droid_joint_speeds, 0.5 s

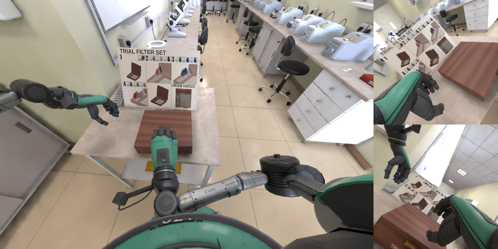R joints 39 20 -93 125 -49 -101 83, 360 50 156, 70 4 -71, 71 -1 71, 45, tips 15 17 124, 21 77 125, 4 77 125, -13 77 122, -27 79 109. L joints 68 74 -71 108 88 -49 0, 491 254 166, -5 -10 -99, -84 54 -1, 35, tips 15 -22 124, 21 -72 125, 4 -72 126, -13 -72 121, -27 -74 109. Torso joints 296. Base. Head -7 46. Camera 111 -10 547, 63 -9 -77, -13 -99 1

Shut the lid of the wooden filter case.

done
